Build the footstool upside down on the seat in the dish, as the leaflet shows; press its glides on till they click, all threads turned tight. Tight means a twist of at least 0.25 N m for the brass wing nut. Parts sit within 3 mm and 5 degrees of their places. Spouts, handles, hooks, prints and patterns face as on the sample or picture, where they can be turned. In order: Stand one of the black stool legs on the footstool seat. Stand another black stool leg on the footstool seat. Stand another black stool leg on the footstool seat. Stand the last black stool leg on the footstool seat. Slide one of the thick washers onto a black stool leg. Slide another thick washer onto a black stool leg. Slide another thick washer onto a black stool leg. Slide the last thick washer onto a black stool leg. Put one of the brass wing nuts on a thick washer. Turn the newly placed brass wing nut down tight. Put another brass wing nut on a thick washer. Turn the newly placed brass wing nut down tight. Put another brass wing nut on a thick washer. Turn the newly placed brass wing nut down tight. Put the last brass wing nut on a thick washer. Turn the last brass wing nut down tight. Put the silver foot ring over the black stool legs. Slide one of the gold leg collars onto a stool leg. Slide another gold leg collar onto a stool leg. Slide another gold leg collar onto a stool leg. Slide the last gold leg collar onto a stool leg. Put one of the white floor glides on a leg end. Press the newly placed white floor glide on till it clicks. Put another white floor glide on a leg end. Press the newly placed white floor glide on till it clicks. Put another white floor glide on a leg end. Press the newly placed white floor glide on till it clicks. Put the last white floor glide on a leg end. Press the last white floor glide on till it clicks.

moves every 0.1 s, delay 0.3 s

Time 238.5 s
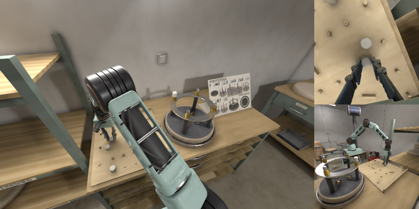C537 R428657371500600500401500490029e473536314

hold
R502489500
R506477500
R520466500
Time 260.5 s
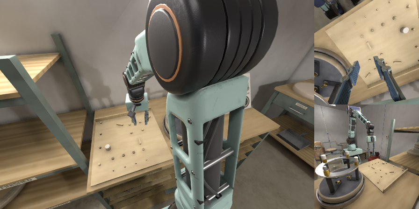C537 R475618366499598518400501490046e511505284

R448531488502499501500
R449531489503499501500
R452529490
R458527491502500501500
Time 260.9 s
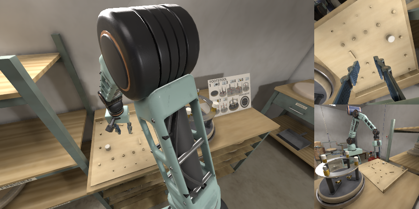C537 R453632361499598522400501490046e498509289

R466522493
R474517494
R483512497
R490508499
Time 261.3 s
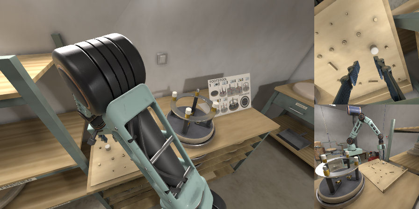C537 R433644357498597525401501490046e481517291

R496503499
hold
R500500500
hold
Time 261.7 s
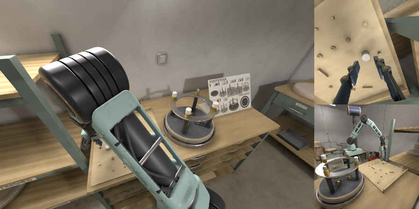C537 R426649355498597525401500490046e474521292

hold
hold
R501506501
R502513502501501500500
R501516501
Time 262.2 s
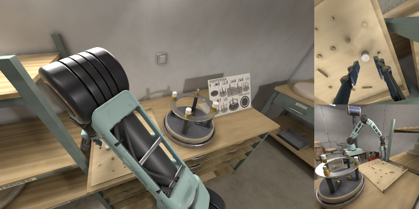C537 R426649355497597525401500490046e474521292

R500515500
R501512500
R501508500
R500504500
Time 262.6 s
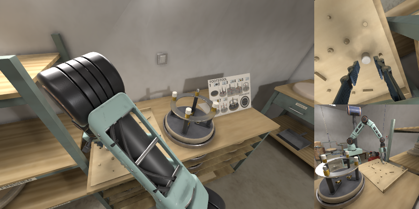C537 R426654356498596526400500490046e472523293

hold
hold
R500499500500500500460
R500499500500500500460
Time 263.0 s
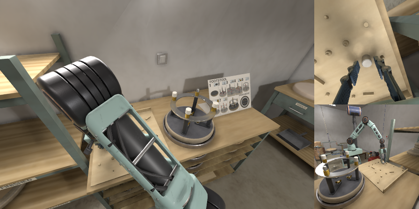C537 R426657356498596526400500490046e470525294

R500500500500500500460
R500500500500500500463
hold
hold
hold
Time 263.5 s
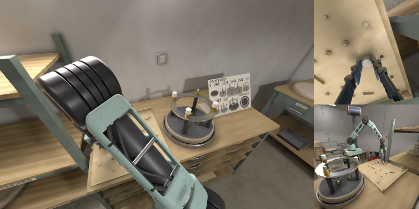C537 R426657356498596526400500490029e470525294

hold
R501490501
R505479503
R516469508500501500500
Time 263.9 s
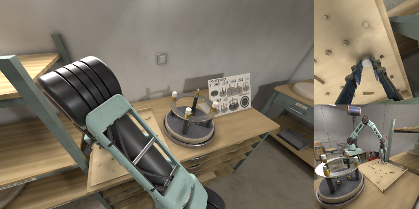C537 R426657356498596526400500490028e470525294

R528466514500502500500
R540467518499503500500
R548471520499503499500
R551472520500504499500
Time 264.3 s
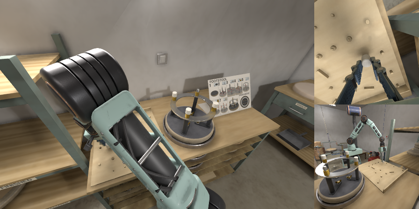C537 R430649358498596527400500491028e476521293

R551473518500504499500
R550472517500504500500
R552471518500504500500
R551471518500504499500
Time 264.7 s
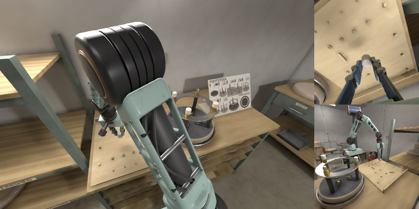C537 R446637365499597526400500495028e490512292

R550472518500504499500
R550472520500505499500
R550473521500505499500
R550474522500504500500
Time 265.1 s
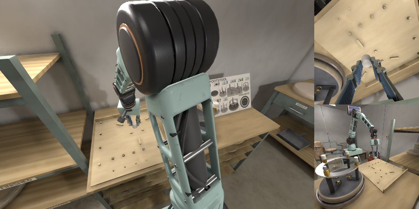C537 R471623373500597526400499501028e504507289

R550476523500504500500
R551477525500505499500
R550478526500505499500
R549480528501504500500
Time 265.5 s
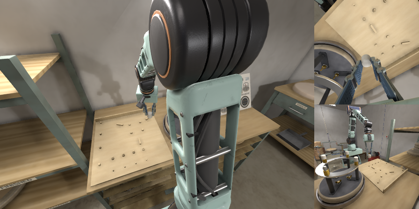C537 R493611382502597526400500508028e512505287

R551482529501504500500
R551484530501504499500
R551485531500504499500
R551487532500504500500
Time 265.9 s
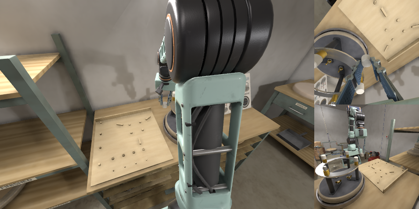C537 R515602393503597525401500514028e515506292

R550489533501503500500
R549491534501503499500
R549493534501503499500
R546496533
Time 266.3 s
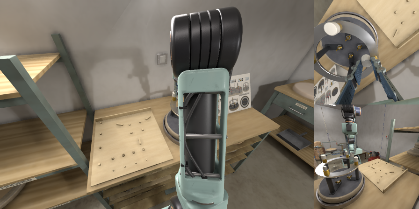C537 R538595406505597524402500520028e518511304

R541497530501501500500
R533498525
R527501521
R517502513
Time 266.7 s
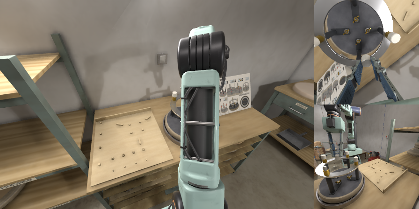C537 R558592421506597524403500524028e525520320

R509502508
R503501504
hold
R500500500
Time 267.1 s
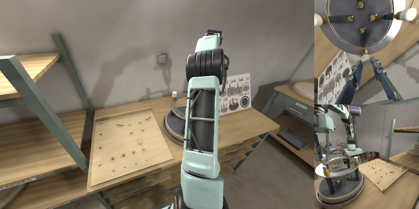C537 R570592429506597524403500524028e533530331

hold
hold
R501503500500500499500
R501507500
R500509501501500499500
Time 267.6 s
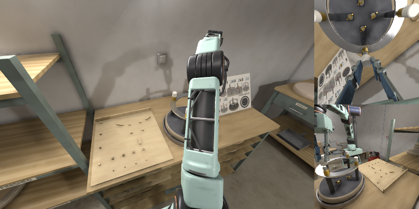C537 R571592430506597525403500524028e534531332

R500509501
R500511500
R500514500
R500512500
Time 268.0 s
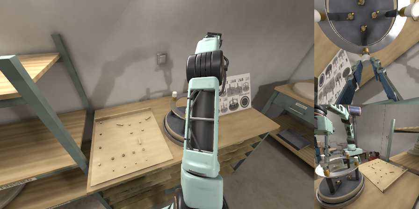C537 R571595431507596525403501524028e533531331

R500506500
hold
hold
R500501500499500500510
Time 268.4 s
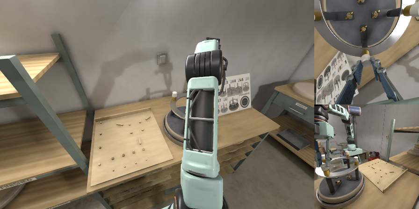C537 R571600431507596526403501524028e532530331

hold
hold
hold
R500499500
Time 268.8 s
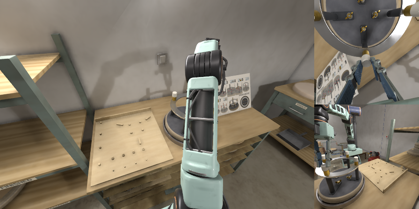C537 R571600431507596525403501524031e532531331

R501493504499500501500
R502487507497500502500
R502488507496500502500
R501493504497500501500
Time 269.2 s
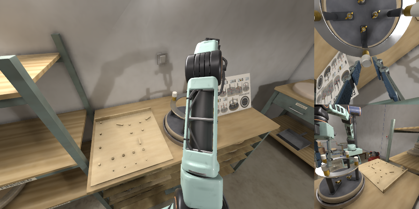C537 R571600431507597525403501524038e532531331

R500498501
R500501500
hold
hold
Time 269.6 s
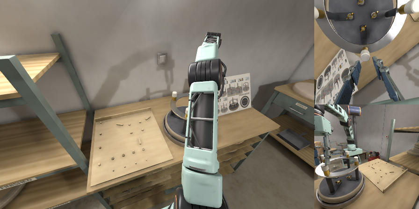C537 R572596433505598521403500524038e537538337

R500500500499500500462
hold
R501501500
hold
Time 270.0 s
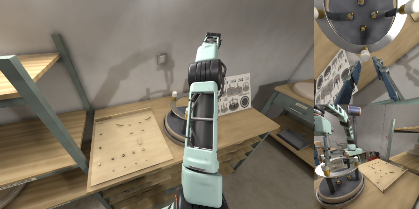C537 R572596433505598521403500524038e537538337

hold
hold
hold
R500504500
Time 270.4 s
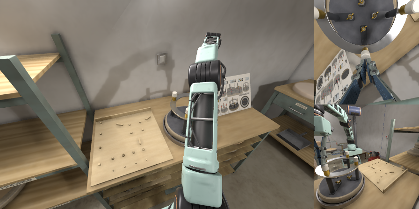C537 R572596433505598520403500524000e537539338

R500508500
R500512500
R500514500
R500520500
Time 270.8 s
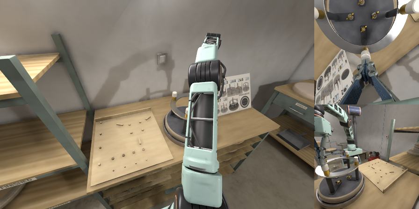C537 R572597433505598520403500524000e537539338

R500525501
R500528501
R500531501
R500532501
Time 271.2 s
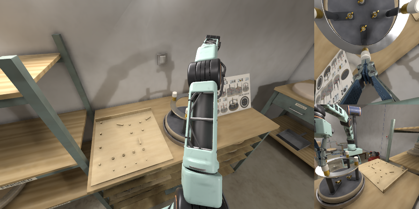C537 R572598434506597522403500524000e536538338

hold
hold
R500533501
R500534501
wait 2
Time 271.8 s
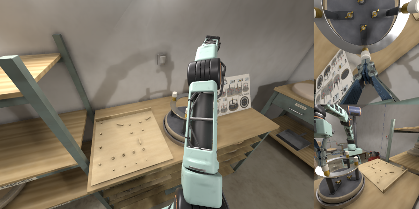C537 R573598434506597523403500524000e536537338

R500525501
R500516501
R500507501
R500498500
R499488499
R497478495501500500540
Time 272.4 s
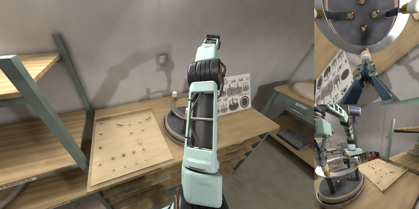C537 R572598433506598521403500524000e536538337

R490473484501500500540
R484471472500500500540e480466474
R481471460500500500540
R481474453500500500540
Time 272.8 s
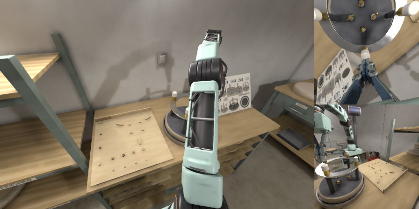C537 R571592431505598521403500524002e537537336

R483477449499500500527
R483480449
R484483452
R485484456
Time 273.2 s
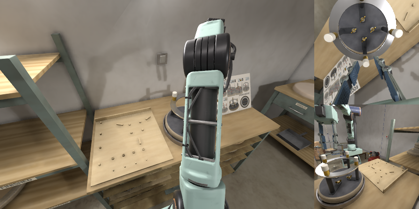C537 R564581416505598521403500524047e528520320

R488488465
R491491473
R494495482
R496497489
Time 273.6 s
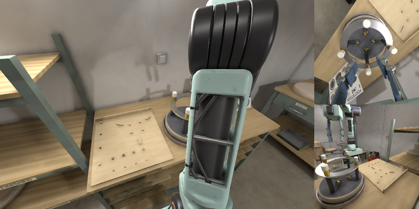C537 R557572394506597522403500524060e524508298

R498499496
R499501499
hold
hold
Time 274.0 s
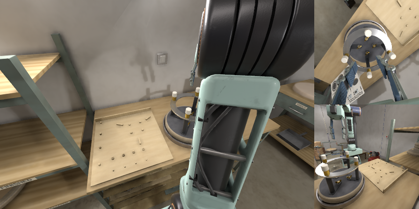C537 R554570387506598521403500524060e524505288

hold
hold
hold
hold
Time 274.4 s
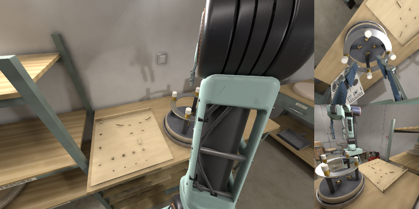C537 R554570387505598520403500524060e524505288

hold
hold
hold
hold
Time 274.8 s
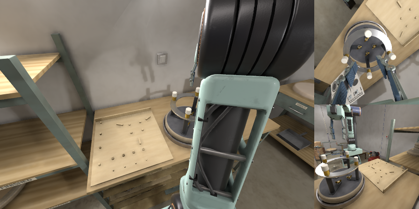C537 R554570387505598520403500524060e524505288

hold
hold
hold
hold
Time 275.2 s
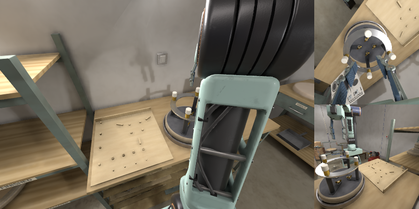C537 R554570387505598520403500524060e524505288

done
